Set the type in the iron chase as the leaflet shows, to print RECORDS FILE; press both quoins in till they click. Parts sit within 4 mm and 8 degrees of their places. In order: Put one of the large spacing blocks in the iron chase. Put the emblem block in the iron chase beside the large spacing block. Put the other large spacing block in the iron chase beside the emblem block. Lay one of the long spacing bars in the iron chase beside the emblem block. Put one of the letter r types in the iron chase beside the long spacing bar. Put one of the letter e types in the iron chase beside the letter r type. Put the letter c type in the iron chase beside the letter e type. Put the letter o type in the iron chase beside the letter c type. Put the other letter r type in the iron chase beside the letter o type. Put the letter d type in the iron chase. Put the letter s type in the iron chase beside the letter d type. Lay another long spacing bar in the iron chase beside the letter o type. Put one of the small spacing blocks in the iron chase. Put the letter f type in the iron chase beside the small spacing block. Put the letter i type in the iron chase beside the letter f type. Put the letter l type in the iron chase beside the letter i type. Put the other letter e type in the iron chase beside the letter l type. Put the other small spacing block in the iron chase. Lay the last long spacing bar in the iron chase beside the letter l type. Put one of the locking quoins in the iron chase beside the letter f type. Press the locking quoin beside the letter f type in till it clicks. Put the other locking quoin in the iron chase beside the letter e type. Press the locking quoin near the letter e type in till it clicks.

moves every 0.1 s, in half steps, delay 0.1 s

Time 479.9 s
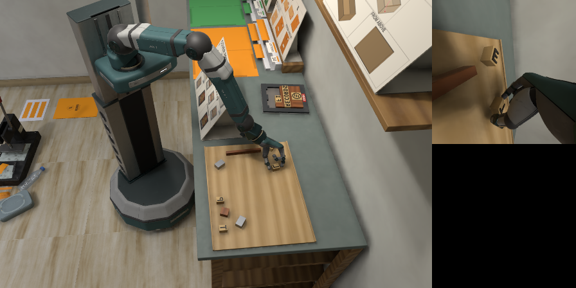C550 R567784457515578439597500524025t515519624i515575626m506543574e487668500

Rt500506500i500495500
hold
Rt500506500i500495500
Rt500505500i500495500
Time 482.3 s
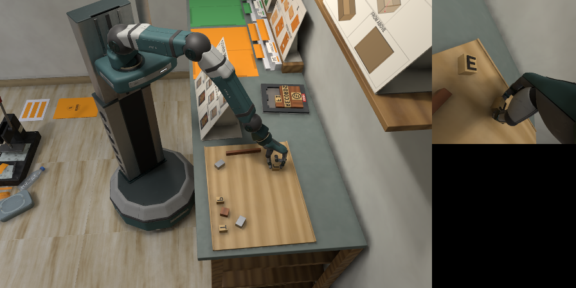C550 R567784456498594466600500495014t515527625i515568626m507543567e487667499

R500500494532540496500
R499500493529540492500
R498500495528542490500
R498502495527542487500
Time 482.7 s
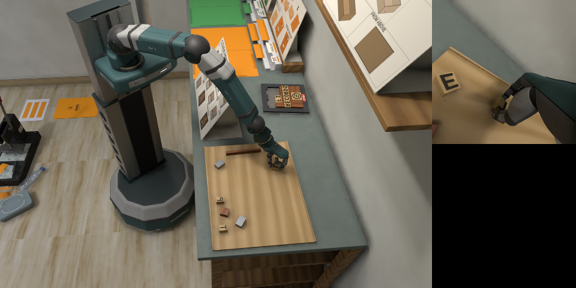C550 R567784456496599490594500465014t515527625i515568626m507543567e486669497

R498502495525542486500
R495502496526542485500
R495500496525542482500
R497500497518532483500
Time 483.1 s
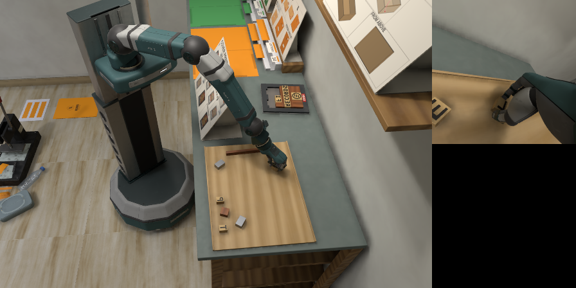C550 R567785456507599510578500438013t515527625i515567626m507543567e485669496

hold
R498490499t500506498m500501499
R498474499500500500500
R501458503496492505500
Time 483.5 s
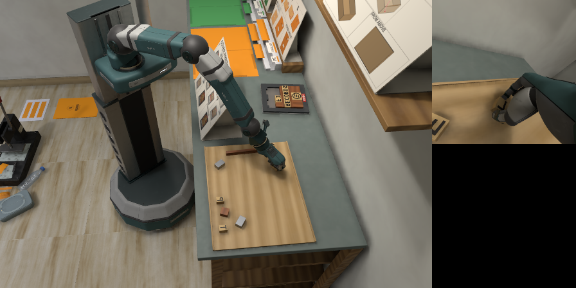C550 R566783456514598514571500430014t515527624i515567626m507544567e485668495

R507452509487474512500
R518460535487470512500
R531478573496480505500
R530490575503490499500
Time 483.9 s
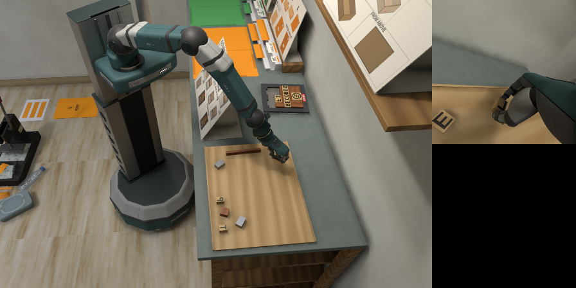C550 R569775461506599509581500442014t515527624i515567626m507544566e484661498

R516496541
R504498510
hold
hold
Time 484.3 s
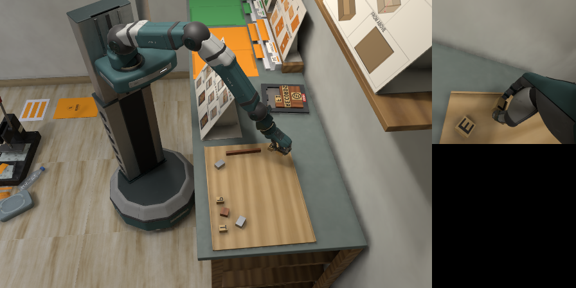C550 R572774468507599510583500444014t515527624i515567626m507544566e486659502

hold
hold
R499498502
hold
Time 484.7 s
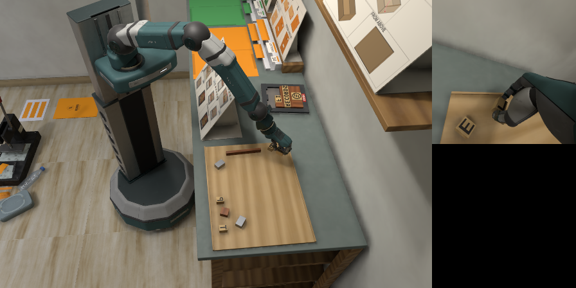C550 R572774469507599510583500444014t515527624i515567626m507544566e486659502

hold
hold
hold
R518452492
R536404485
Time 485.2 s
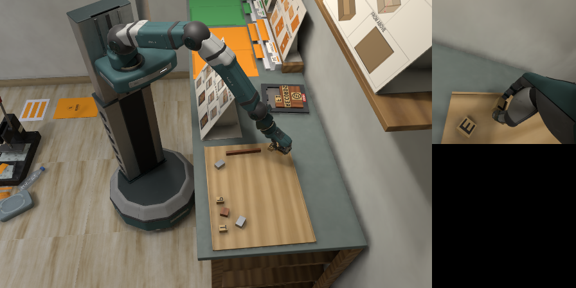C550 R572774469507599510583500444014t515527624i515567626m507544566e486659502

R542382481
R539392483
R525432491
R510476497
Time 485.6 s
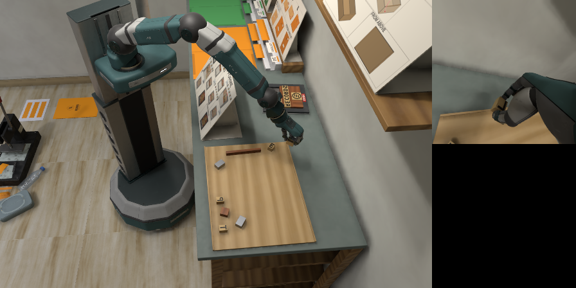C550 R580752465507599510583500444014t515527624i515567626m507544566e483651504

hold
hold
R498500499
hold
B497500502
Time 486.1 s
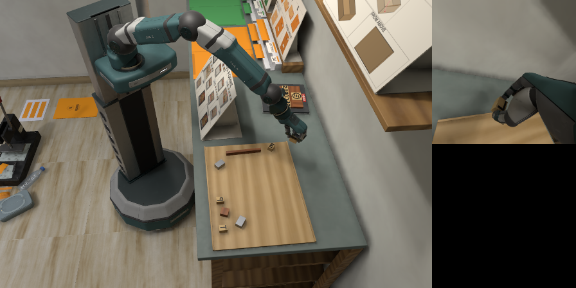C550 R581749465507599510583500444014t515527624i515567626m507544566e483651504

B487500509
R499498502 B473500520
R497494507 B459499530
R497494507 B449498537
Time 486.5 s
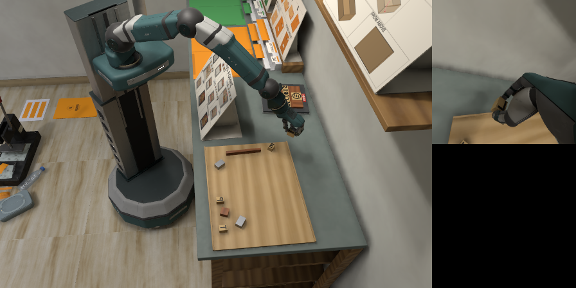C550 R579749477506599511585500447014t515527624i515567626m507544566e481651510

B443498541
B439498542
Rt499506499 B440498543
B444498541
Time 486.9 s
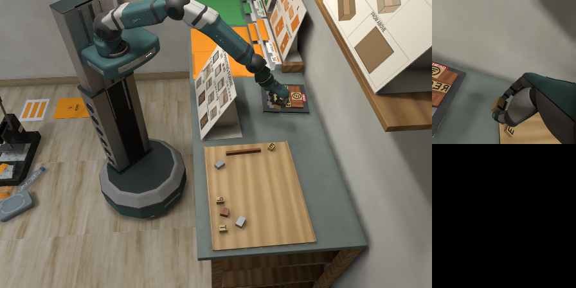C550 R569749518505599512591500458014t515527624i515567626m507544566e468651537

B452498535
B462499526
B475499516
R501502496 B491500507
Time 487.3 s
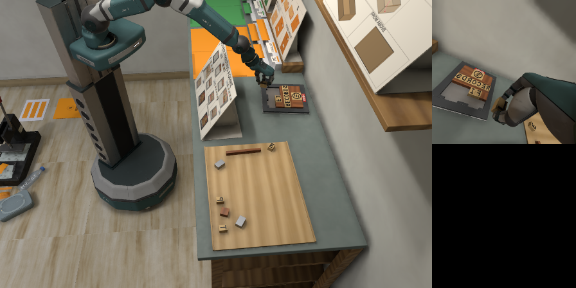C550 R558748549504599512594500467014t514526624i515567626m507544566e455651560

B507500508
B523500518
R504504501 B537501533
B548502544
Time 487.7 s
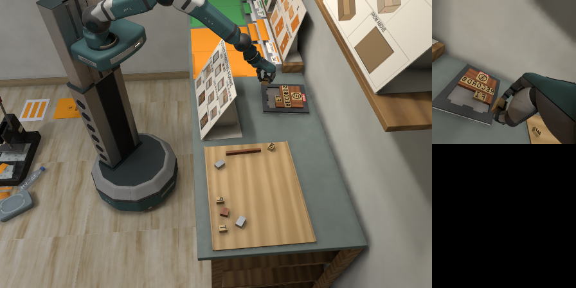C550 R563748554504599512596500471014t514526624i515567626m507544566e457650562

R503502503 B555502550
Rt502506499 B558502551
B555502550
B547502544
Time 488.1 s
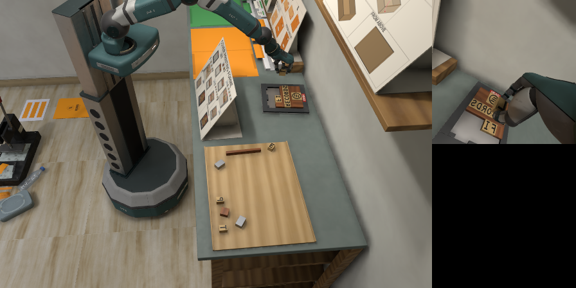C550 R586749571502599513599500485014t514526624i515567626m507544566e478650564

B536501533
B522501519
R498498497
R496496498
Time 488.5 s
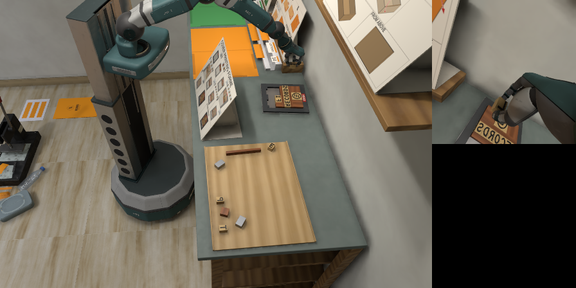C550 R598749584500599513600500494014t515526624i515567626m507544566e493650567

hold
hold
hold
hold
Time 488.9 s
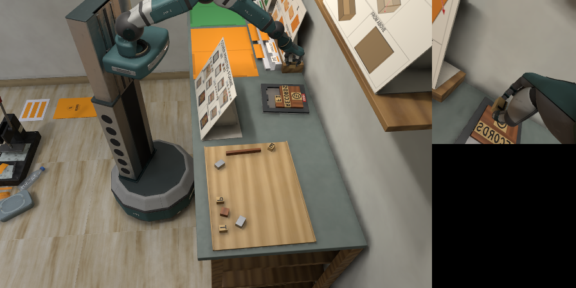C550 R597749583501599513600500494014t515526624i515567626m507544566e493650567

hold
R471536479497500500500t500508498i501492498
R444576460494498499500t500510498i501490497m500500499
R431590452494498499500t500511498i501489497m500500498
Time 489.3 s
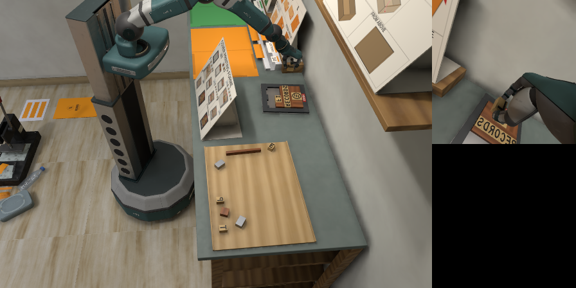C550 R593754580501599511600500494014t515526624i515567626m507544566e493650566

R432588451494500499500m500500497
R440586458494500499500
R454578467
R474548479497500500500
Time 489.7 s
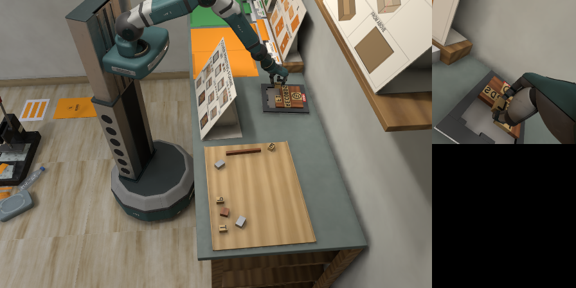C550 R580773571502600507600499494014t514526625i515566625m507544563e494652563

hold
R499500498
hold
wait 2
R500512500500500503500
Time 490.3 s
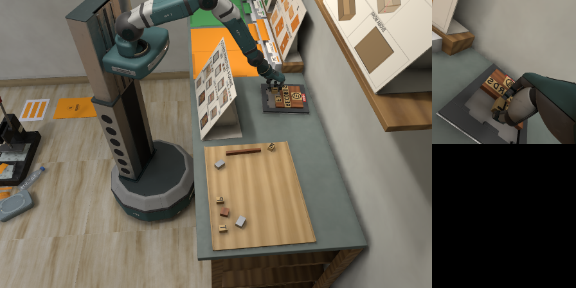C550 R578777569502600507600499494014t514526625i515566625m507544563e495654562

R501524502
R503528500501502504500
R502528499
R500520497
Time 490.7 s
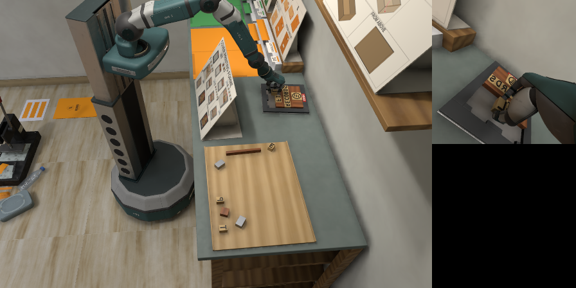C550 R578781569499600507600501494014t514526625i515566625m507544563e496658562

R499512496
hold
R500502497
hold
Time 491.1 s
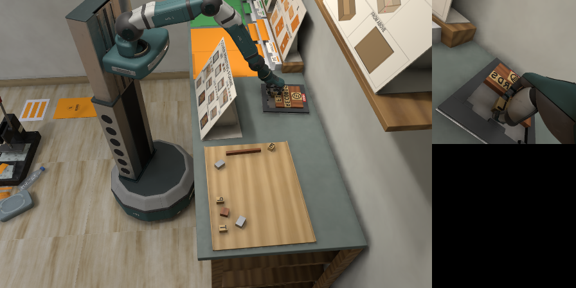C550 R578784569499600507600501494014t514526625i515566625m507544563e497660561

hold
R499500498
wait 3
R500500497
hold
hold
Rt500508498i501493498
Rt500503500i500498500
Rt500499500i500501500
Rt500497500i500503500
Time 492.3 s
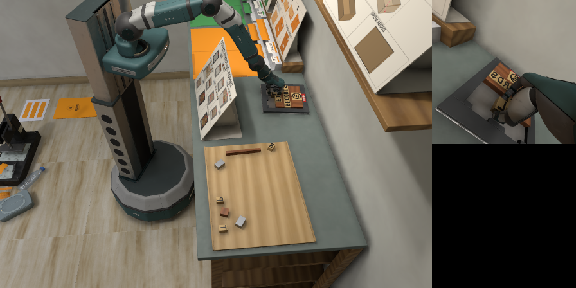C550 R578784568499600507600501494014t515526625i515567625m507544563e497661561

R499500498t500496500i500504500
hold
Rt500497500i500501500
Rt500496500i500501500
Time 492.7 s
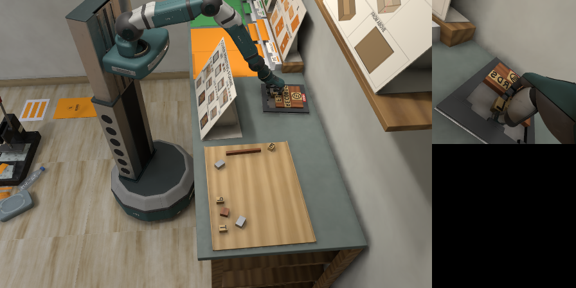C550 R578784568499600507600501493018t515524624i515570625m507544563e497661561

hold
Rt500495500
Ri500502500
R499498498t500494500
hold
R497498500t499494501
R497496500
R498490501500498500500
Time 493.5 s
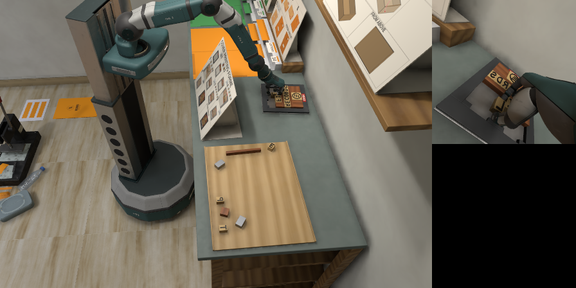C550 R578784568499600507600501493020t515522624i515571625m507544563e497660561

R498484501497498500500i500499500
R500478500498496497500t500501500m500499504
R497480500t501504499m500499507
R488484501500498503500m500499507
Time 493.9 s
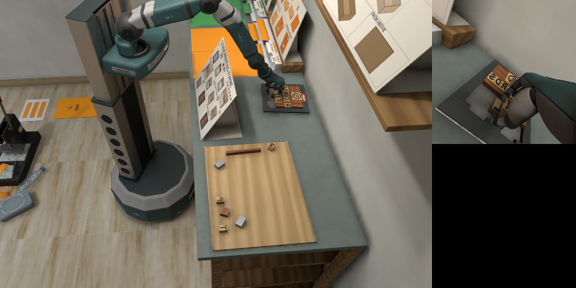C550 R578781568500600506600500495025t514518625i515571625m507544564e496658561

R476488501500498510500i500501500m500500506
R456490501500500523500t500501500m500500502
R444492503500500533500m500500502
R454502502499500526500m500500502
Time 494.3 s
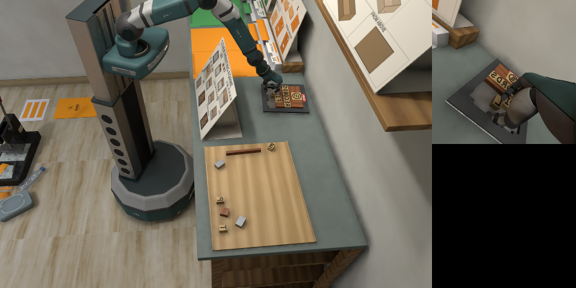C550 R572778568492600505600508496021t515522624i515571625m507543572e494653561

R471512502
R487522500m499501502
R498524501
R513514500
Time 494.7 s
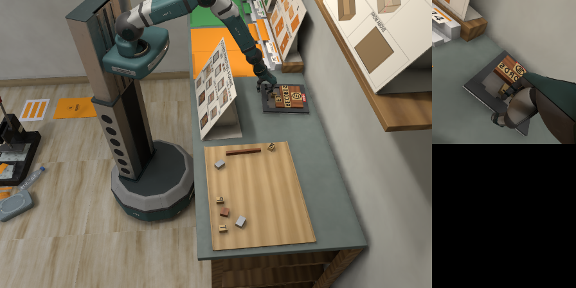C550 R565780568481598505598519496021t515522624i515572625m507543574e494652562

R523504500
R529500498
R528500497
R516500498
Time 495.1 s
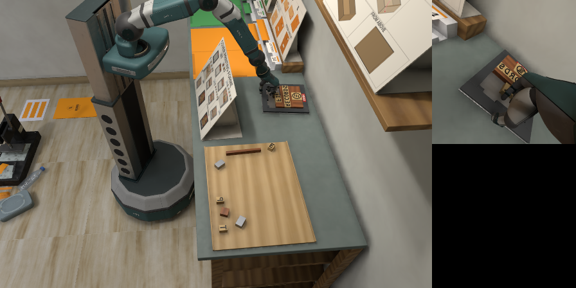C550 R569782568481598505598519496021t515522624i515572625m506544574e496656562

hold
hold
R500496500
R497488500
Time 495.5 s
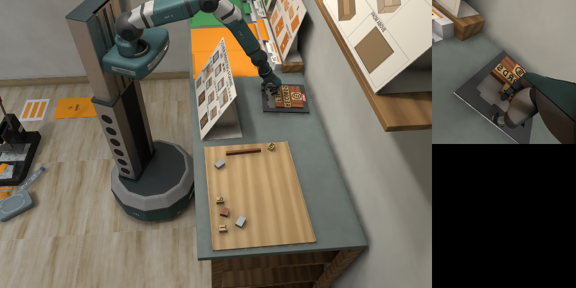C550 R571782568481598505598519496020t515522624i515570625m506544574e496657561

R499470496500498497500
R506454488498498491500
R526446465496500478500
R541452446494500466500
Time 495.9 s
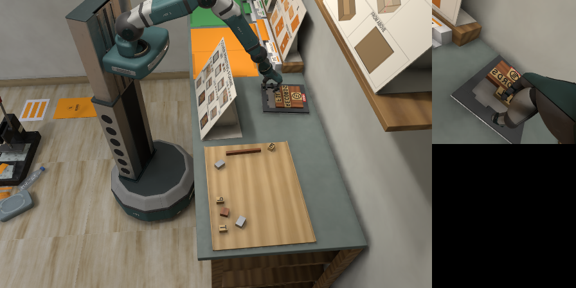C550 R572774566486599504599514496021t515522624i515572625m506544574e494652561

R531472458496500475500
R512490483
hold
R500500500500500500500
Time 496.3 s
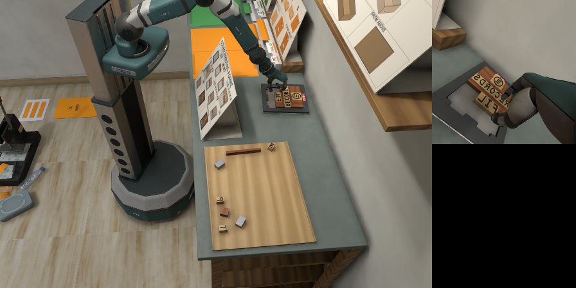C550 R578769559500600501600500496021t515522624i515572625m506544574e493649557

R499500498
hold
R504492499
R528452501
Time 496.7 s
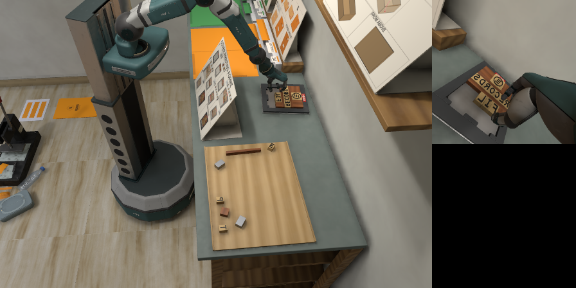C550 R578769559500600501600500496021t515522624i515572625m506544574e493649557

R556408500
R568386500
R566392500
R540432500
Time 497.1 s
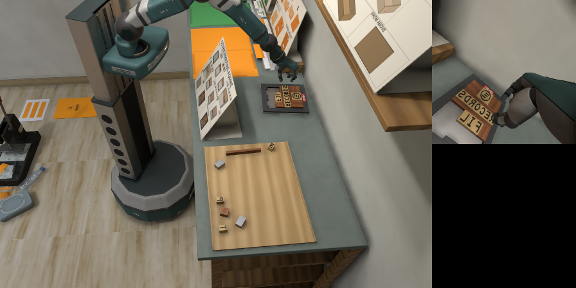C550 R590750559500600501600500496021t515522624i515572625m506544574e491644557

R513476500
hold
hold
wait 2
B499500497
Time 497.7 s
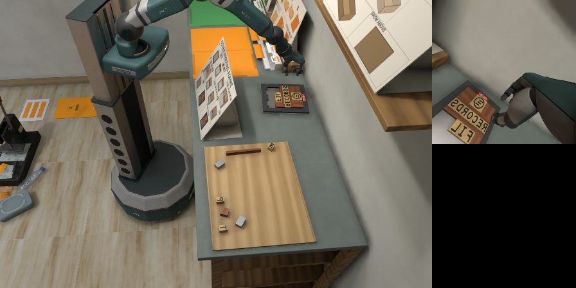C550 R593744559500600501600500496021t515522624i515572625m506544574e490643558

B497500489
R499500498 B493500477
R499500496 B490500465
B487500456
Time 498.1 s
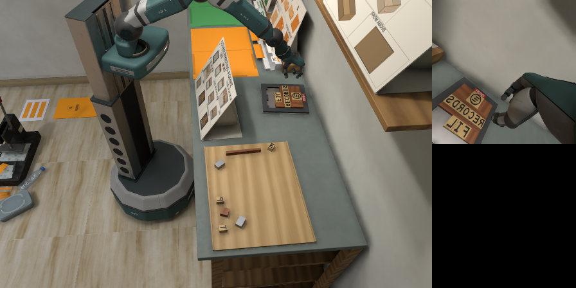C550 R591744552500600501600500492021t515522624i515572625m506544574e488643554

B484501447
R499500499 B482501438
B481501433
B480501429
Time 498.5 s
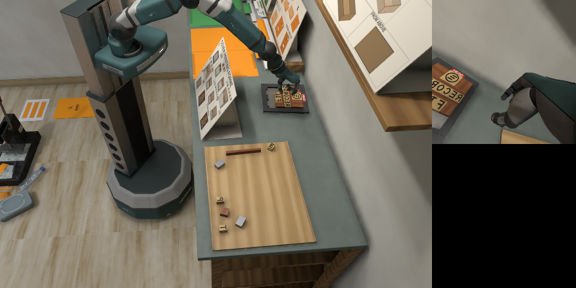C550 R580744523500600501597500475021t515522624i515572625m506544574e479643543

B479501426
B479501426
B480501428
B481501432
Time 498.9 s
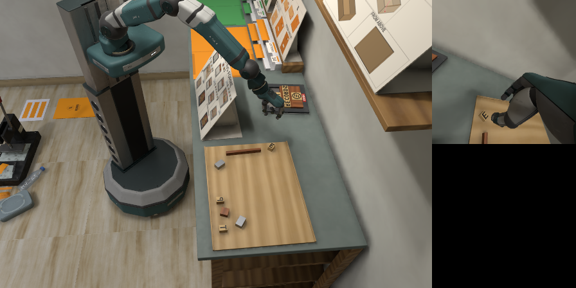C550 R558744488501600501589500454021t515522624i515572625m506544574e464643530

B483501438
B486501446
B489501456
R502500501 B491501466
